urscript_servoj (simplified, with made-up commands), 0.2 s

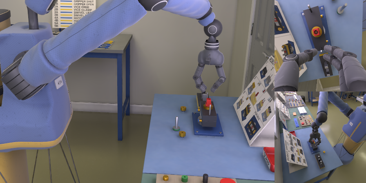R joints 127 12 -119 90 -69 36 8, 801 22 152, 1 1 -100, -92 39 0, 18, tips 0 -20 175, 15 21 177, -15 21 177. Torso joints 506. Base. Camera 500 -1492 680, -1 94 -34, 100 1 1
servoj([2.2171, 0.2131, -2.0786, 1.5727, -1.2074, 0.6203, 0.1456])
rq_move(224)
set_thumb([0.000, -0.020, 0.175])
set_index([0.015, 0.021, 0.177])
set_middle([-0.015, 0.021, 0.177])
set_torso([0.506])
set_base([0.000, 0.000, 0.0000])

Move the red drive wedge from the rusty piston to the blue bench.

servoj([2.2319, 0.2716, -2.0911, 1.6100, -1.2276, 0.6105, 0.1870])
rq_move(249)
set_thumb([0.000, -0.009, 0.171])
set_index([0.015, 0.012, 0.174])
set_middle([-0.015, 0.012, 0.174])
set_base([0.000, 0.000, -0.0002])
